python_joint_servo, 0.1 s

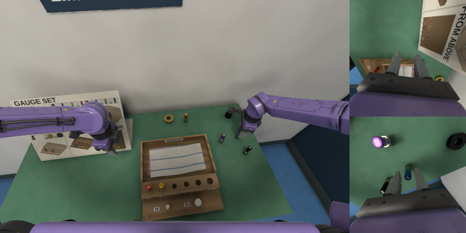R joints 107 52 42 95 81 65 -59, 503 -325 61, 0 0 -100, 98 -22 0, 36. L joints 133 57 32 131 -66 -72 -12, 380 240 147, 0 0 -100, 100 -4 0, 36. Torso joints 805. Base. Head 0 54. Camera 123 0 711, 59 0 -81, 0 -100 0
right.servo_j([1.869, 0.912, 0.735, 1.665, 1.413, 1.138, -1.033])
right.gripper.move(0.036)
left.servo_j([2.318, 1.002, 0.550, 2.281, -1.149, -1.250, -0.205])
left.gripper.move(0.036)
torso.move(0.805)
base.move(0.000, 0.000, 0.000)
head.move(0.002, 0.941)

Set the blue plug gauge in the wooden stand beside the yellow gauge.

right.servo_j([1.834, 0.902, 0.738, 1.647, 1.411, 1.105, -1.020])
left.servo_j([2.318, 1.003, 0.550, 2.282, -1.150, -1.250, -0.204])
